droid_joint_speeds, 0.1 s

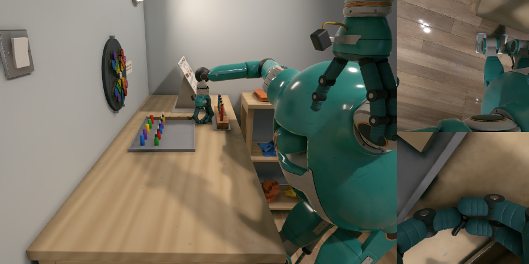R joints -41 72 61 109 -91 85 -34, 235 -607 0, -1 -1 -100, -88 -47 1, 0, tips 0 -11 129, 12 4 129, -12 9 131. L joints 170 105 -82 131 -34 116 -17, 242 285 309, 0 0 -100, 0 -100 0, 126, tips 0 75 145, 12 -74 147, -12 -74 147. Torso joints 360. Base. Camera 580 645 441, -23 -91 -35, -97 25 0

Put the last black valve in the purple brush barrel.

[-0.05, -0.01, 0.23, 0.01, 0.08, 0.18, -0.01, 1.00, 0.000, 0.000, 0.000, 0.000, 0.000, 0.000, 0.000, 0.000, 0.000, 0.00, 0.01, 0.00, 0.00, 0.00, 0.01, -0.01, 0.00, 0.000, 0.000, 0.000, 0.000, 0.000, 0.000, 0.000, 0.000, 0.000, 0.000, 0.000, 0.000, 0.00]
